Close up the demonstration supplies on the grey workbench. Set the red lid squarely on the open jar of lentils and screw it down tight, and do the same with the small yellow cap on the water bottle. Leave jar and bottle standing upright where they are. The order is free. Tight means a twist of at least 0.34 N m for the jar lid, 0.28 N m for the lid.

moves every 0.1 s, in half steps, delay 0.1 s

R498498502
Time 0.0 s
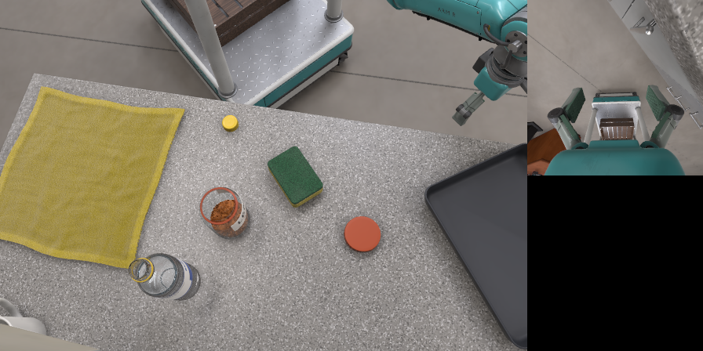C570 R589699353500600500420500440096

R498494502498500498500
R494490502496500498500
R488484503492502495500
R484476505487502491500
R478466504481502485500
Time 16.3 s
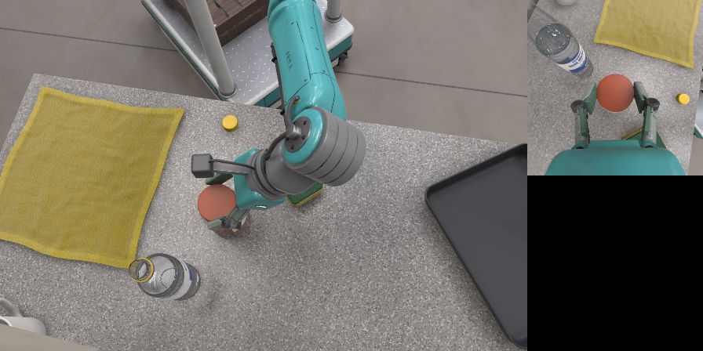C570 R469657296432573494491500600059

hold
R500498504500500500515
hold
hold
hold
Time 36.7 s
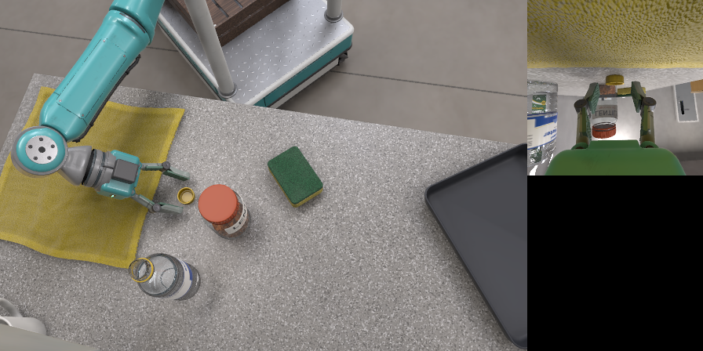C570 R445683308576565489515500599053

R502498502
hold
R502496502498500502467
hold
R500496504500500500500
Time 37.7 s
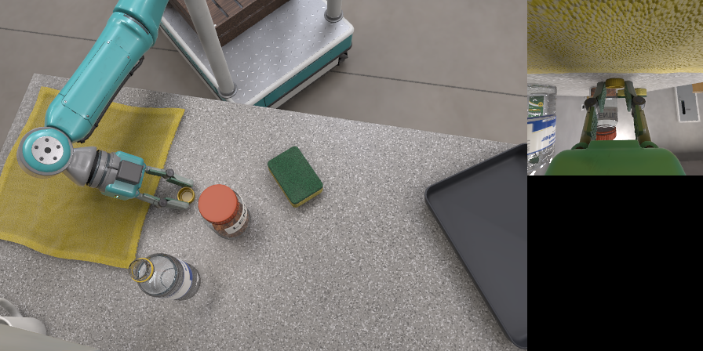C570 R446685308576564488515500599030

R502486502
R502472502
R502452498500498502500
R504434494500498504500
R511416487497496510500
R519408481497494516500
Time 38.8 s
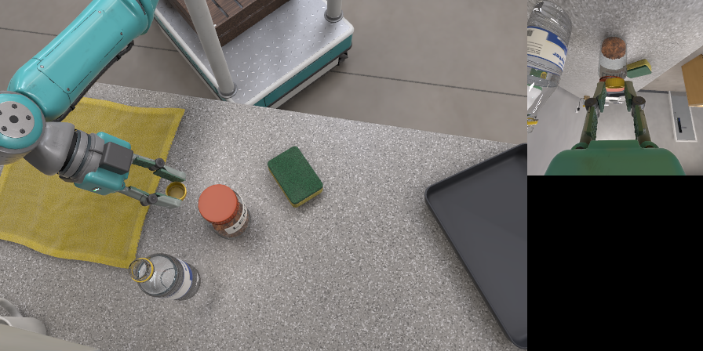C570 R453650300561578489508507599030

R570472481493492536500
R575492486491492535500
R577506490491492535500
R579518494491492535500
R580522498491492535500
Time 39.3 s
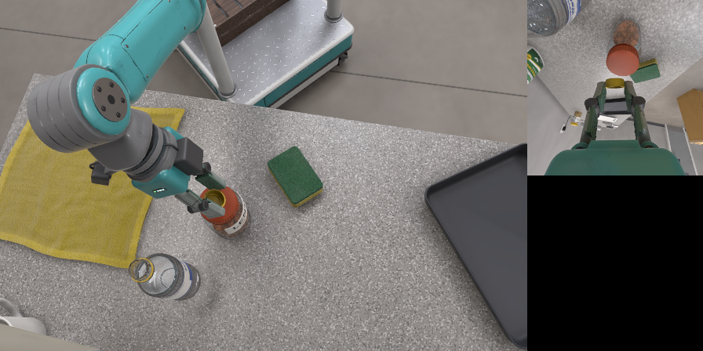C570 R472645294533593487497515599030

R582528504491492535500
R583528510489492535500
R585530517489492535500
R587530521491494535500
R588530529493494536500
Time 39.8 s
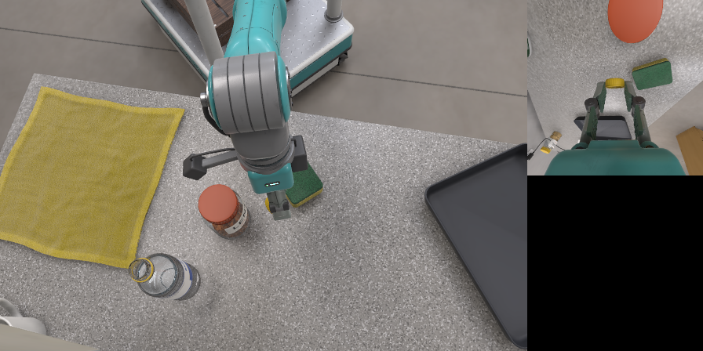C570 R496653296502598479483521596030

R588532535495494536500
R587534539497494534500
R587536543500494532500
R583540546504496532500
R579542548506496531500
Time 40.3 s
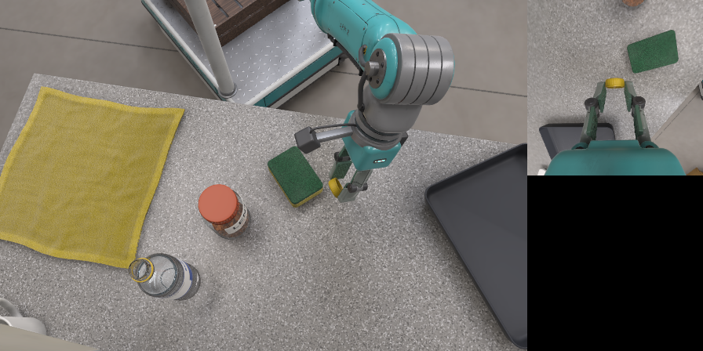C570 R520663305472592474471518594030

R576542550506496529500
R572540550504496528500
R561532545504496524500
R549524538502496520500
R534522529501496514500
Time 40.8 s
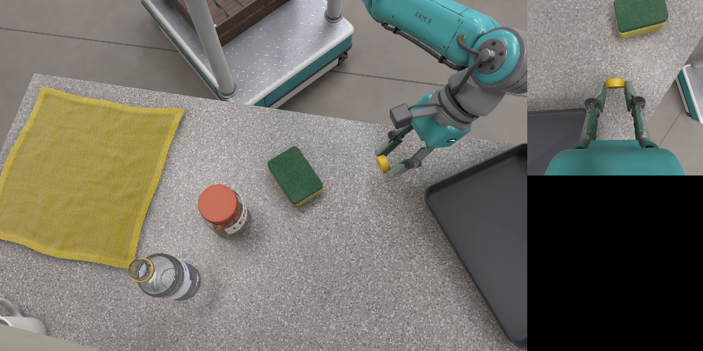C570 R540674318448582476464504593030

R523520520501498510500
R515522513502498506500
R507524509
R504522506500500502500
R502518504
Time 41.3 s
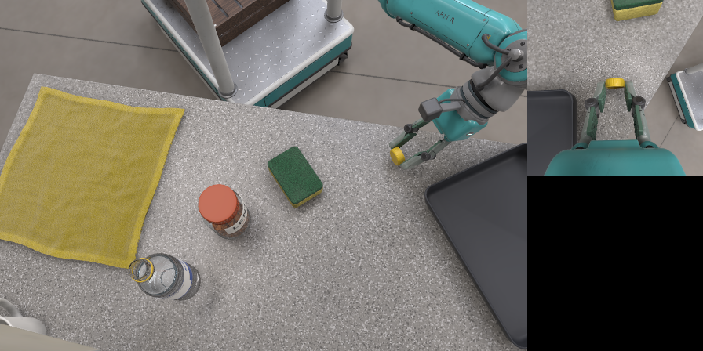C570 R547681323441577476461500592030

R500510502
hold
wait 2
R498496502500500500515
hold
hold
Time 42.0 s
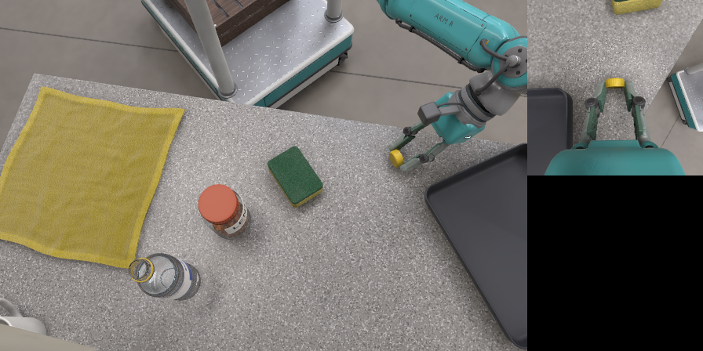C570 R547684323441577476462499592030

hold
hold
hold
hold
hold
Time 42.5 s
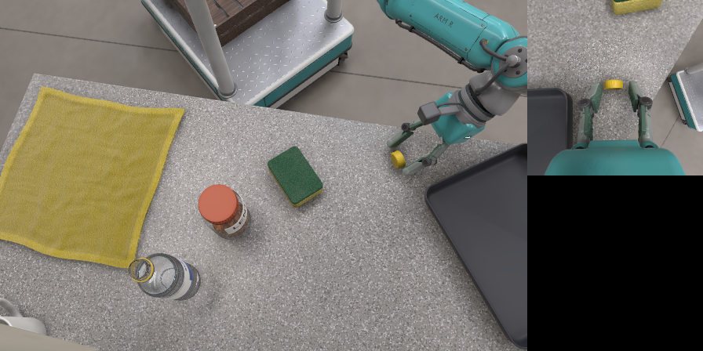C570 R547684323441577476462499592045

R500496502498500494500
R500494502497500484500
R498492502498498476500
R496490502496498472500
R494490502496498470500
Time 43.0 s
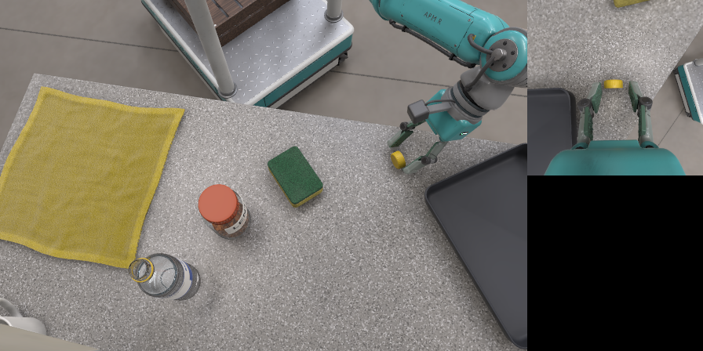C570 R547683323452584474461506592045

R494490502498498468500
R494490502499496466500
R494490502499494466500
R494490502501494464500
R494492502503492464500
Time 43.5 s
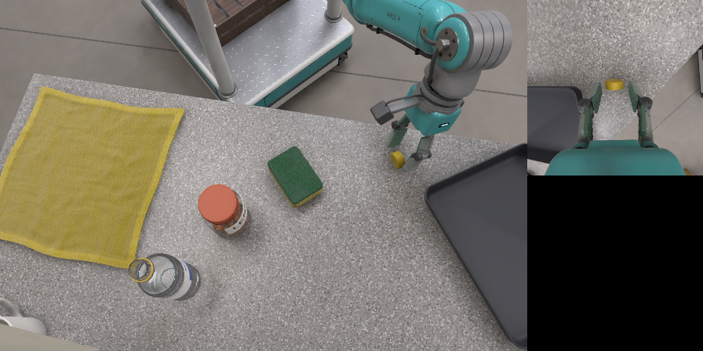C570 R546681323482594471462520590045

R492494499505492464500
R492494499507492464500
R492494499509490465500
R492496499513490465500
R492498499515490467500
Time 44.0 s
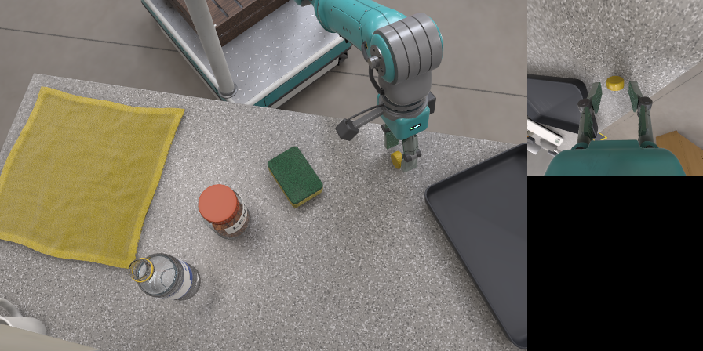C570 R544680323516596477463527589045

R494500500517490467500
R494502498520490469500
R494502498522492472500
R494502500522492472500
R494504498524494474500
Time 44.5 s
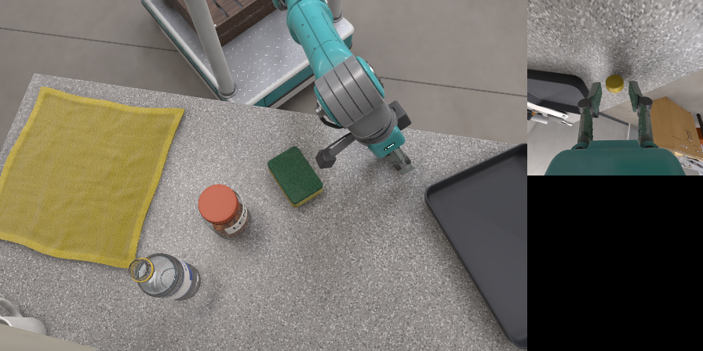C570 R543681322545589498462521590045

R496504498524494476500
R498506500524496476500
R496504500524498478500
R496504500524498480500
R496504500521498482500
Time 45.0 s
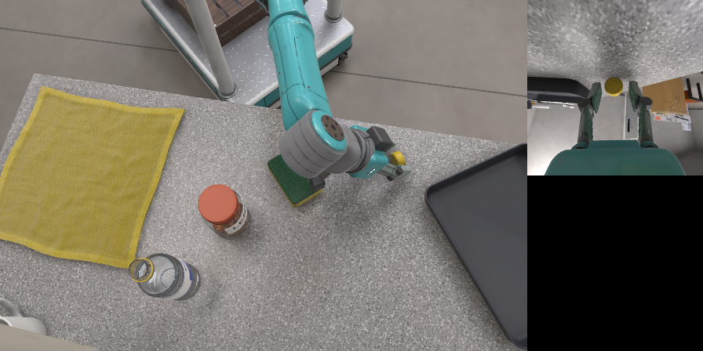C570 R542683321563575520462508592045

R498504502519498483500
R500504502515500487500
hold
R498498502
hold
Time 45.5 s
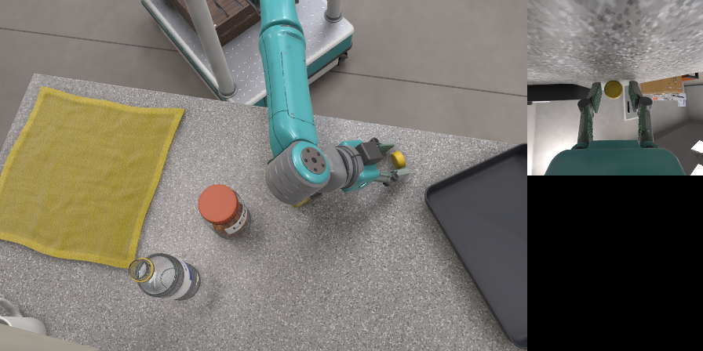C570 R542684321571564529462500592045

hold
R500496500
R502496498500500500475
hold
hold
hold
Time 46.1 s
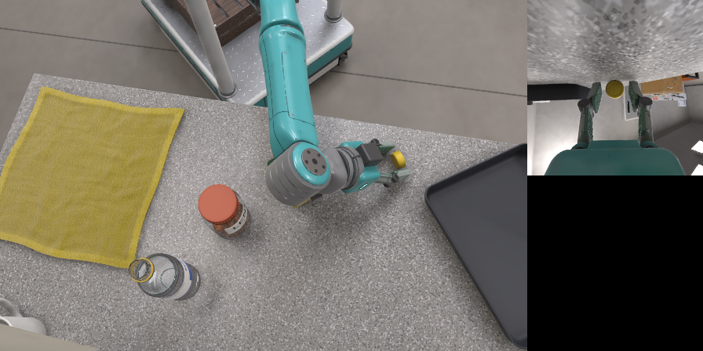C570 R542684320571564529462500592045

R500498502
hold
hold
hold
hold
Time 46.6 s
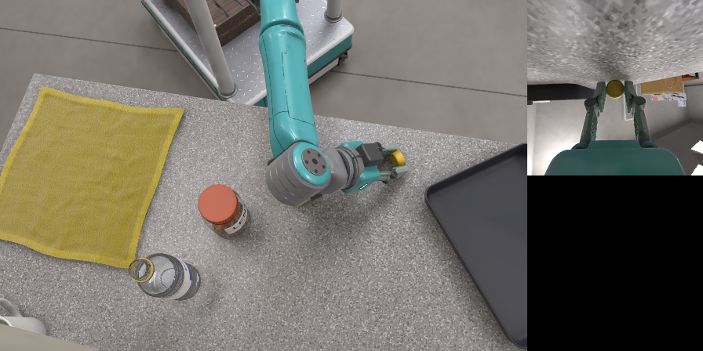C570 R542684320571564529462500592030

hold
R500488502
R498474500498498500500
R490460495492496499500
R483452493486496499500
R473456486478492498500
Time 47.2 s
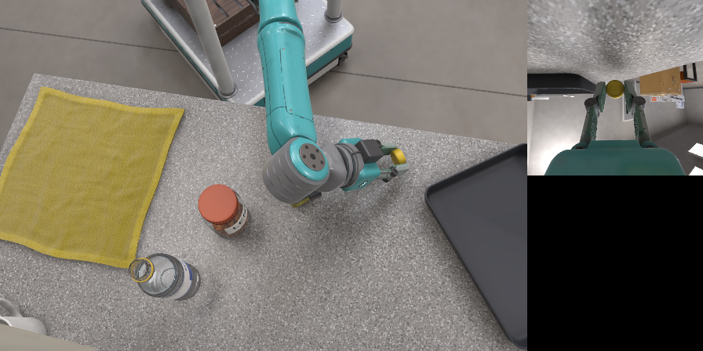C570 R540678319571565528460504592030

R463464479470488498500
R458466477468486498500
R456466477466486497500
R456466479464486499500
R456468479464486501500
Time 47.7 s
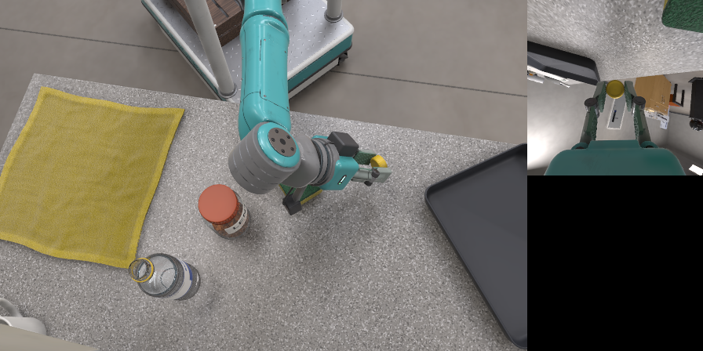C570 R529669312570570516450531581030

R456468479466486501500
R453466480466486501500
R453466482466484503500
R451466484465484505500
R453466484467486506500
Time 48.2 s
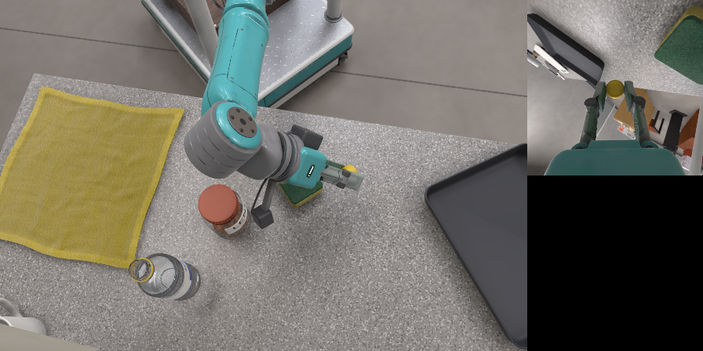C570 R516660306567574502439553558030

R453464484467486508500
R451464486467484510500
R451462488467484510500
R449462486467484510500
R449462486467484510500
